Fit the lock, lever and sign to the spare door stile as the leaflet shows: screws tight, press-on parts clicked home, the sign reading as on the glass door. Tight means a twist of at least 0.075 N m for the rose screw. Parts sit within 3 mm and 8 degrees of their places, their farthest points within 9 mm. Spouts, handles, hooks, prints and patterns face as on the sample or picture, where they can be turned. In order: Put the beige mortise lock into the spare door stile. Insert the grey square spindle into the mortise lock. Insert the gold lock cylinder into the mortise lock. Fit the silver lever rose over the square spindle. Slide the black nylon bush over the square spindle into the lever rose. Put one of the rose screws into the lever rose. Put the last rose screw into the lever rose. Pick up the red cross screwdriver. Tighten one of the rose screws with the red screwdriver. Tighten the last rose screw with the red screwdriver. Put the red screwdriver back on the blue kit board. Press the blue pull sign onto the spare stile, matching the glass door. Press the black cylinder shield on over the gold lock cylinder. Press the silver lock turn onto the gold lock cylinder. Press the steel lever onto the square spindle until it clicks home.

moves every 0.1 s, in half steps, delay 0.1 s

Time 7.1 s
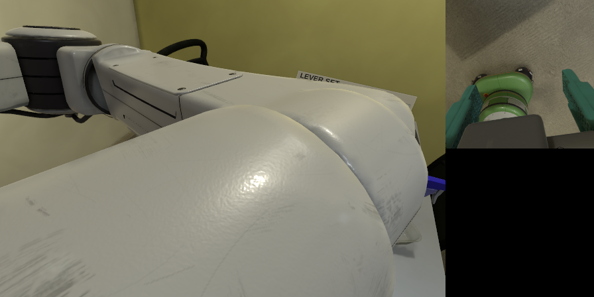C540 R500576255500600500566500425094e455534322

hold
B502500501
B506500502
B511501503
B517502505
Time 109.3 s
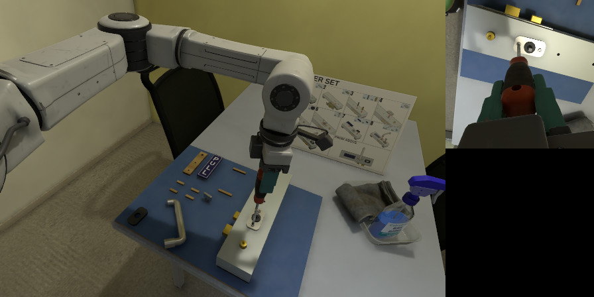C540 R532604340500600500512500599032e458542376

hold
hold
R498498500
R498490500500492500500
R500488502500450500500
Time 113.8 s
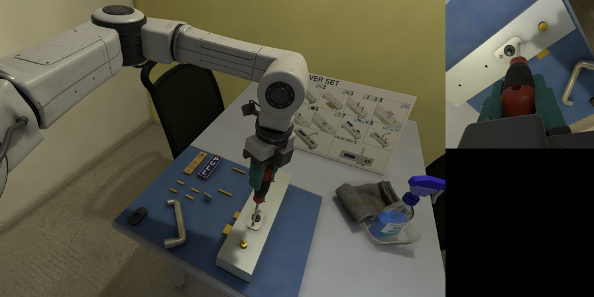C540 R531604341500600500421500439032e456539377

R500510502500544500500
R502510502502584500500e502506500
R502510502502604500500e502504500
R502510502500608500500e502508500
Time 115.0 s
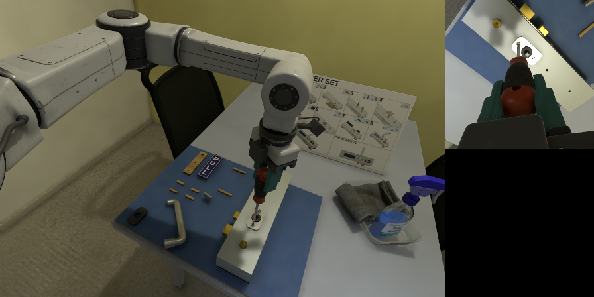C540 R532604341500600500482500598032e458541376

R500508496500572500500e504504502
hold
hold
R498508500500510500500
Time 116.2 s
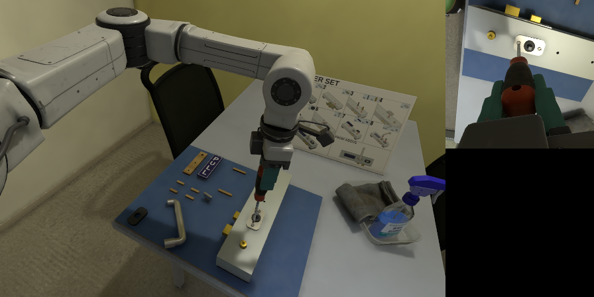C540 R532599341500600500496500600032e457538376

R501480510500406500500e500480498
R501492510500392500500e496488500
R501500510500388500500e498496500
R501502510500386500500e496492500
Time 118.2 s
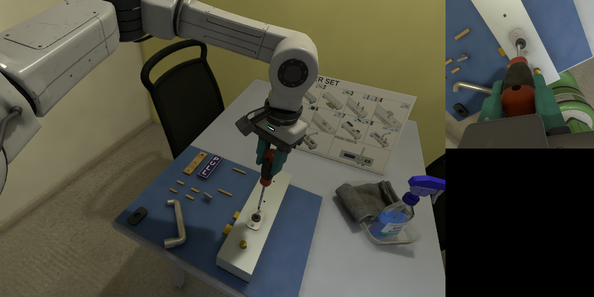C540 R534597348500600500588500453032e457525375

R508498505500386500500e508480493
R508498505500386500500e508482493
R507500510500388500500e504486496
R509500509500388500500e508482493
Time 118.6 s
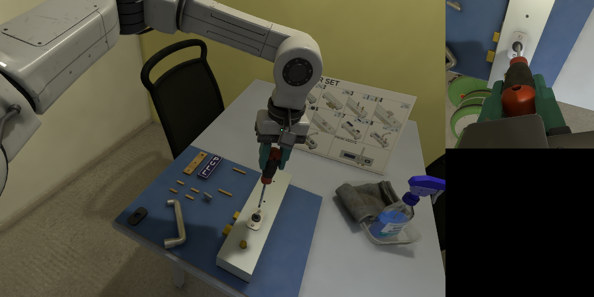C540 R536597349500600500594500534032e459522373

R507500510500390500500e506482494
R507502510500396500500e508484493
R504516506500426498500
R502528502502460500500
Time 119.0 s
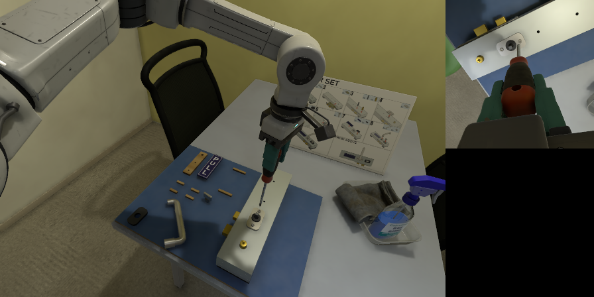C540 R538598351500600499553501585032e460519372

R500522500502482500500
R500506500500494500500
hold
hold
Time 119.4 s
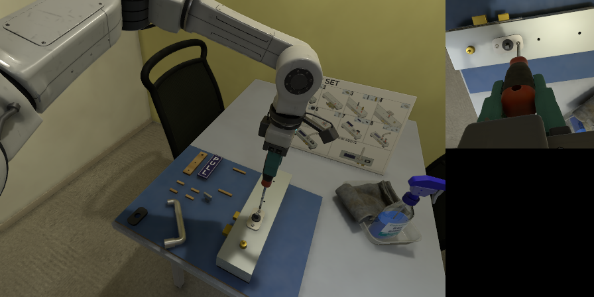C540 R538601351500600500542500591032e461520372

R500502500
R500506500
R500512498
R500514498500508500500
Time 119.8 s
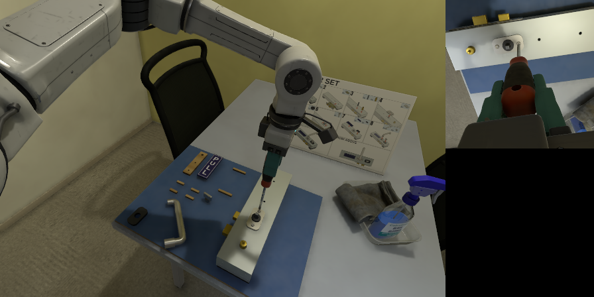C540 R538602351500600500542500591032e461521373

R500510498500550500500
R498508498500594500500e498518504
R496508498500616500500e492520507
R494508498500622500500e492520507
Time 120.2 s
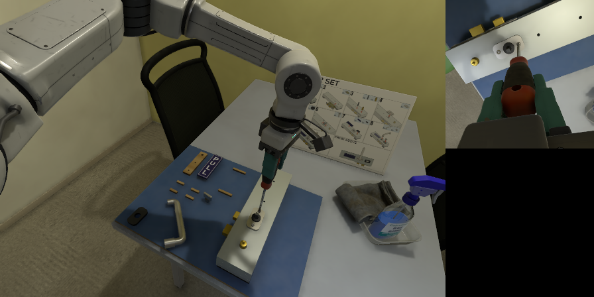C540 R538603351500600500578500563032e461524373

R494508498500624500500e492520507
R494508500500624500500e492522507
R494508500500622500500e496520504
R494508502500622500500e496520504
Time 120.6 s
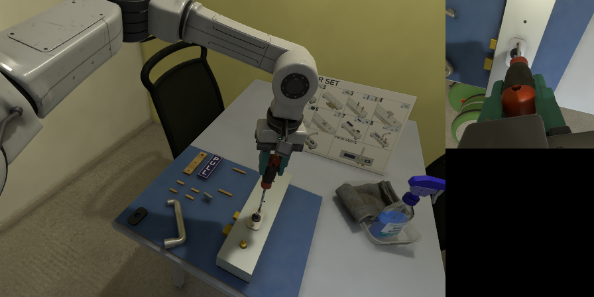C540 R537603350500600500598500478032e459527374

R496508502500624500500e496520504
R496508504500624500500e494518504
R496508504500622500500e494518504
R496508506500622500500e494520504
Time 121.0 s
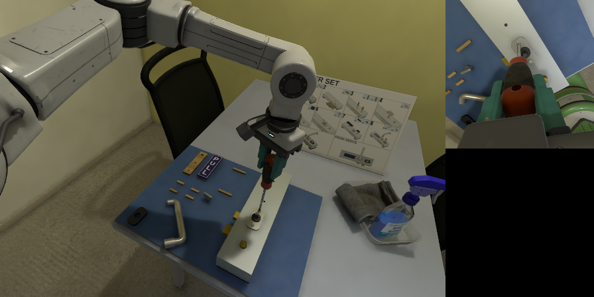C540 R536603351500600500534500406032e458530375

R498508506500624500500e494520504
R500508506500624500500e498516502
R502508504500622500500e498514502
R502508504500622500500e498514502
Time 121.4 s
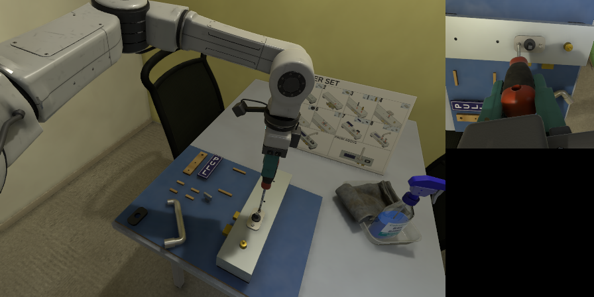C540 R536603352500600500457500410032e458533376

R502508504500624500500e498514502
R504508502500624500500e500518502
R504508502500622500500e504512500
R504508500500622500500e504510500
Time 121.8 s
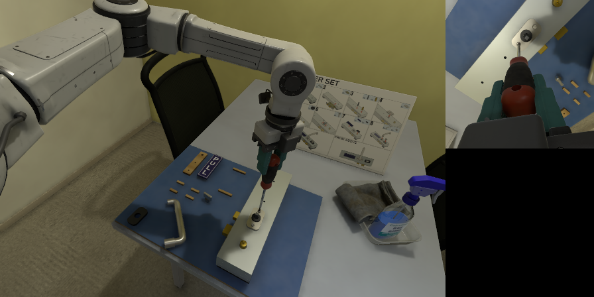C540 R537603353500600500403500477032e458535376

R504508500500624500500e504512500
R504508498500624500500e504512500
R504508498500622500500e504512500
R502508498500622500500e498516502
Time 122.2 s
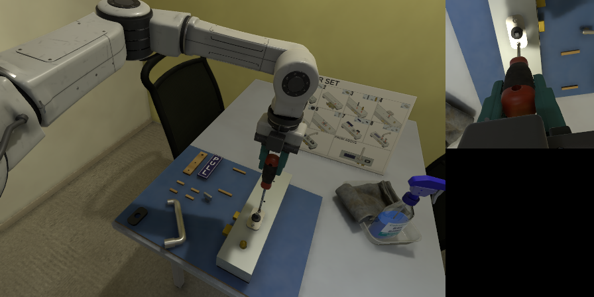C540 R538603352500600500428500570032e459536376

R502508496500624500500e498516502
R500506496500616500500e502508500
R500498498500574500500
R500490500500520500500
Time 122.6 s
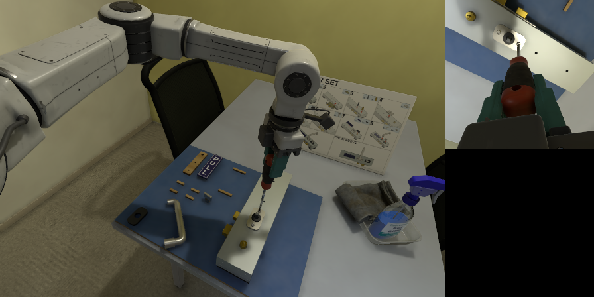C540 R538603351500600500496500600032e459538376

R500488502500456500500
R498492502500406500500e498490500
R496498504500384500500e496488500
R496498504500380500500
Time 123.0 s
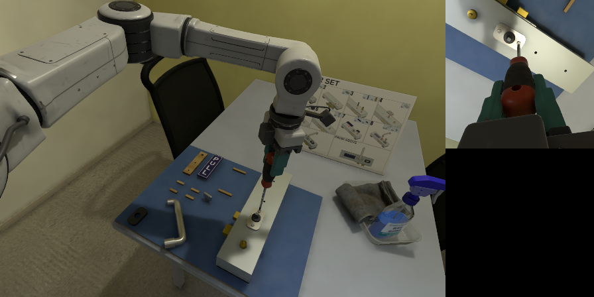C540 R538602352500600500453500589032e459536376

R496500502500378500500e496492500
R496498502500378500500
R496498500500378500500e496488500
R494500500500378500500
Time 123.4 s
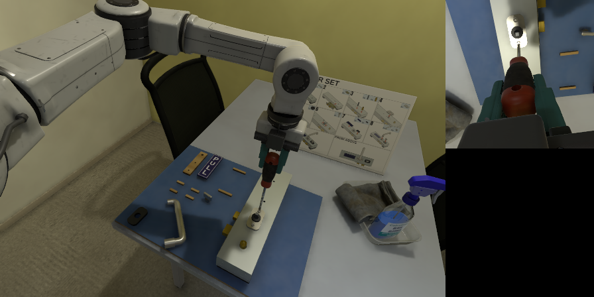C540 R537602353500600500402500519032e458535376

R494498498500380500500e494488500
R496498496500380500500e500484498
R498498496500378500500
R498500494500378500500e502488498
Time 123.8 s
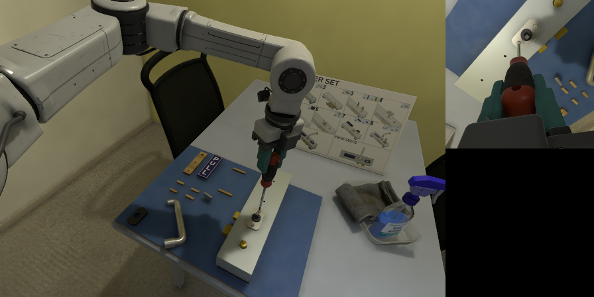C540 R536602352500600500424500435032e457532376

R498500494498378500500e500484498
R500498494498378500500
R500498494500378500500e502488498
R500498494500380500500e504482496
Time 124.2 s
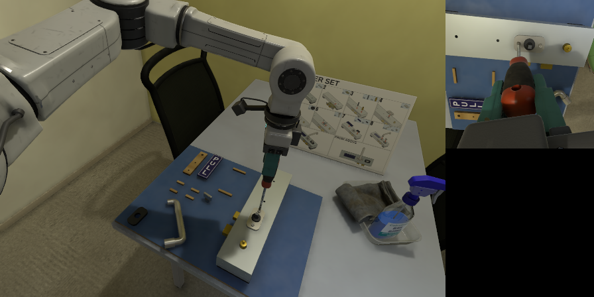C540 R536602351500600500504500400032e458530375

R502498496500380500500
R504498498500378500500e506484496
R504498498500378500500e510478493
R504498498500378500500
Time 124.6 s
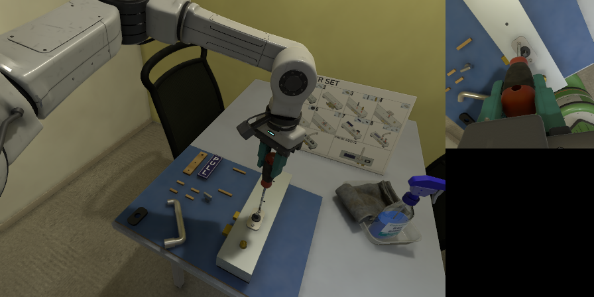C540 R536602350500600500586500449032e459526374

R506498498500378500500e506484496
R506500500500386498500
R504508500500428498500e506490496
R500516500500482500500
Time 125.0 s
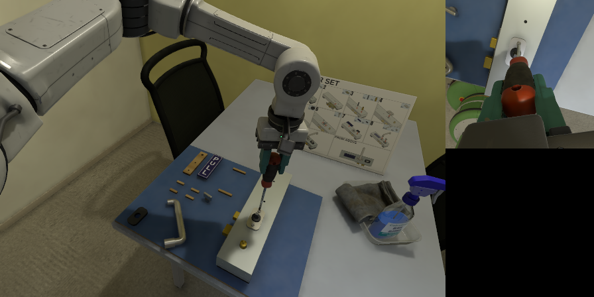C540 R537603350500600500597500522032e461523373

R498512498500546500500
R494508500500594500500e494522506
R494508502500618500500e492522507
R494508502500624500500e490522507
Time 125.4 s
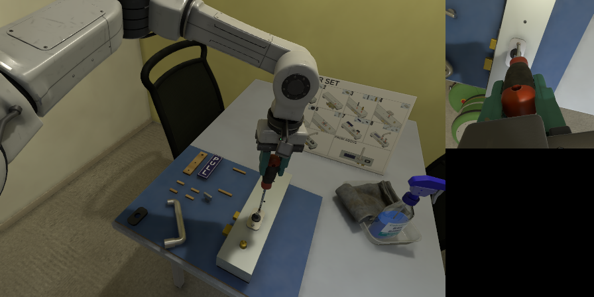C540 R537603350500600500598500479032e460526374

R494508502500624500500e492524507
R496508504500624500500e490520507
R496508504500624500500e494518504
R496508506500624500500e494520504
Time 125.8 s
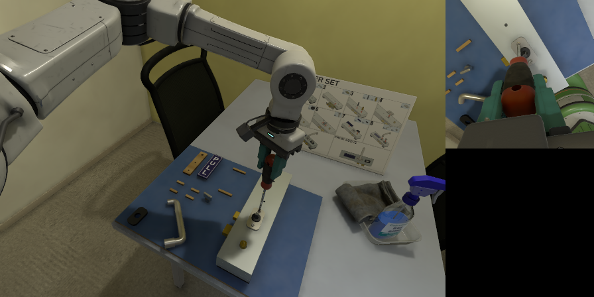C540 R536604351500600500534500406032e459529375

R498508506500624500500e494520504
R500508506500624500500e494518504
R500508504500624500500e500516502
R502508504500624500500e502520502
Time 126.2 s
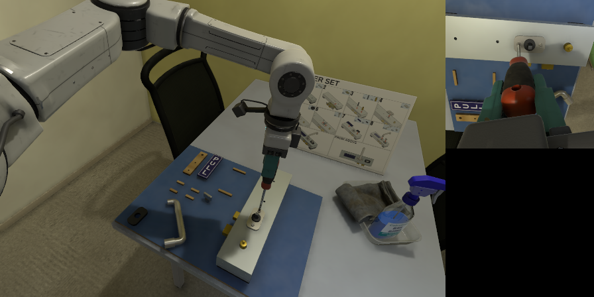C540 R536604352500600500448500415032e458532375

R502508504500624500500e500518502
R502508504500624498500e498514502
R504508502500624498500e498514502
R504508500500624500500e506514500
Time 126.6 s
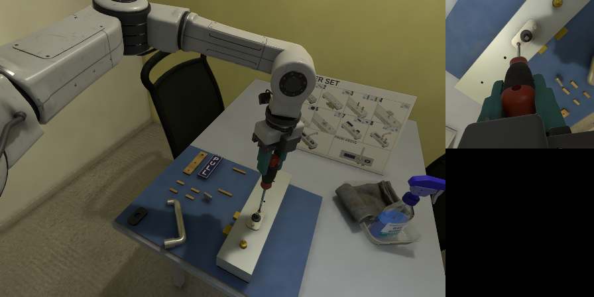C540 R537604353500600500401500488032e458534376

R506508498502624500500e508518499
R504508498500624500500e500518502
R504508498500624498500e498516502
R502508498500624500500e502510500
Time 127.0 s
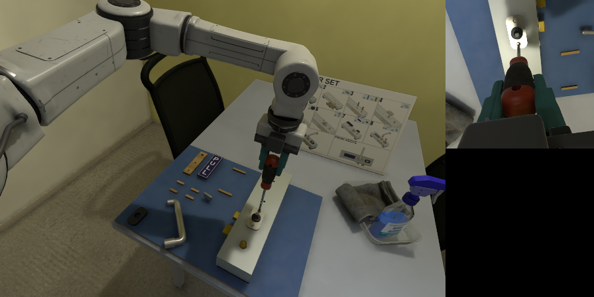C540 R538604352500600500428500570032e459536376

R502510496500624500500e504514500
R502510496500616500500e502510500
R500510498500574500500
R500508500498530500500
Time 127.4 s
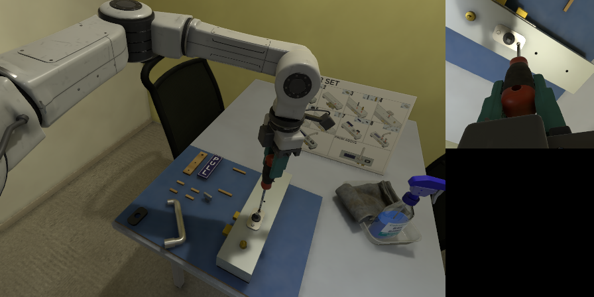C540 R538604351500600500492500600032e460537375

hold
R498508500500502498500
hold
hold
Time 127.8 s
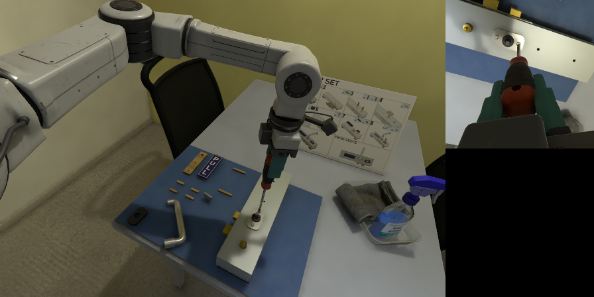C540 R538604351500600500498500600032e459537376

R500498500
R500490500500492500500
R500488502500450500500
R498492504500406500500e498490500
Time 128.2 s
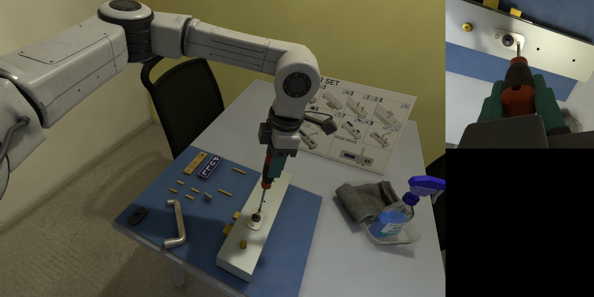C540 R538603352500600500491500600032e459537376

R496498504500384500500e498490500
R496498502500380500500e496488500
R496500502500380500500
R496498502500378500500e496490500
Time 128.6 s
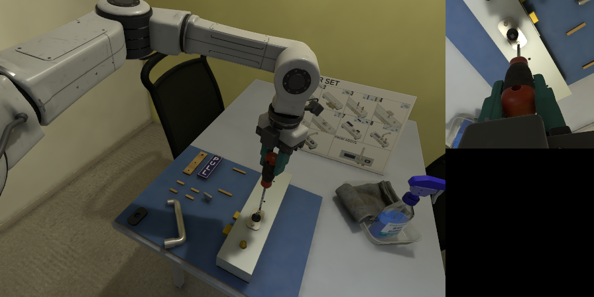C540 R537602352500600500420500560032e459535376

R496498500500378500500e494486500
R494498500500378500500e494486500
R494500498500378500500e500486498
R496500496500378500500
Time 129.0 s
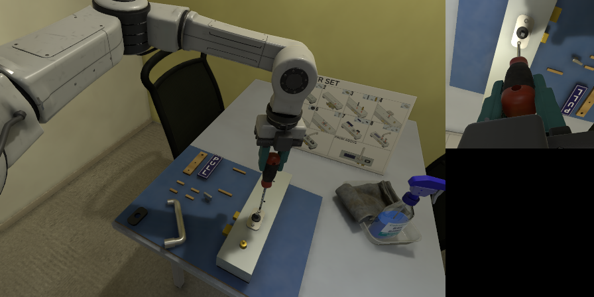C540 R536602353500600500403500474032e458532376

R498498494500380500500e500488498
R498496496500380500500e500484498
R498498496498378500500e500486498
R500500494498378500500e500486498
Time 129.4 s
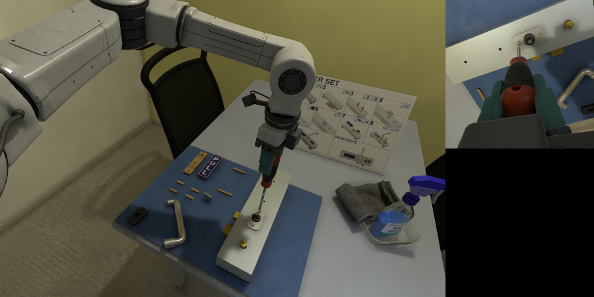C540 R536602352500600500459500409032e458529375

R500500494500378500500
R502498494500378500500e506482496
R502498496500378500500
R502498498500378500500e508480493
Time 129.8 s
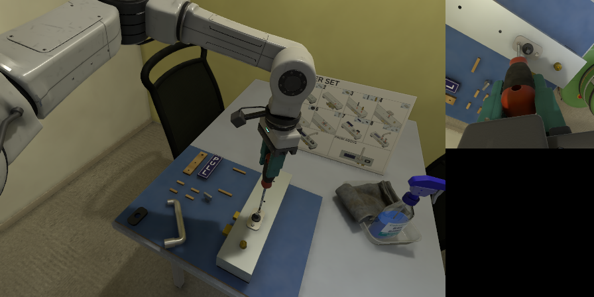C540 R536602351500600500546500411032e459526374

R504498498500378500500
R504498498498378500500e508480493
R506498498500380500500
R504500500500388500500e506480494
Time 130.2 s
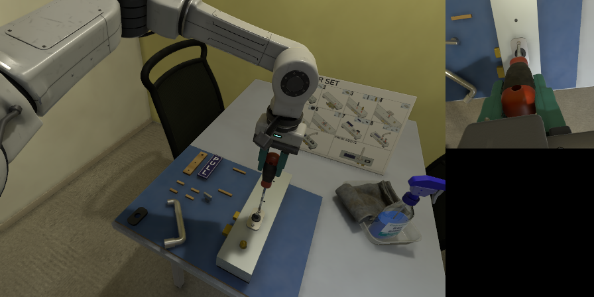C540 R537602350500600500598500481032e460522373

R502508500500428498500
R500514500500480498500
R498512498500546500500
R496508500500596500500e494520506
